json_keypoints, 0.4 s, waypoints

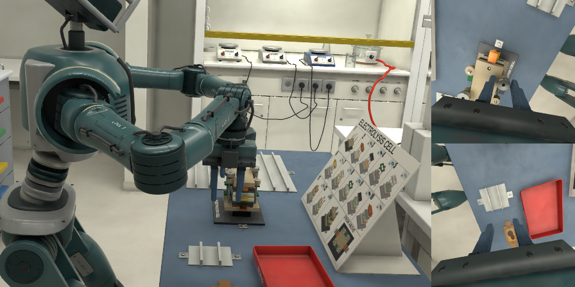R 356 -258 171, 0 0 -100, 99 -13 0, 42. L 419 5 126, 0 0 -100, -100 4 0, 33. Base. Camera 128 -1343 619, 17 94 -29, 99 -16 5
{"right": {"points": [356.3, -258.4, 290.7, 325.2, -254.1, 170.8, 386.4, -262.4, 170.5]}, "left": {"points": [419.9, 4.3, 246.4, 392.9, 5.5, 126.5, 446.0, 3.6, 126.3]}, "base": [0.0, 0.0, 0.000]}

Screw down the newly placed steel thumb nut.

{"right": {"points": [356.7, -258.6, 290.5, 325.3, -254.3, 170.7, 386.4, -262.5, 170.2]}, "left": {"points": [419.8, 4.1, 245.9, 409.2, 4.8, 125.9, 429.4, 4.0, 125.8]}, "base": [-0.1, -0.1, 0.000]}
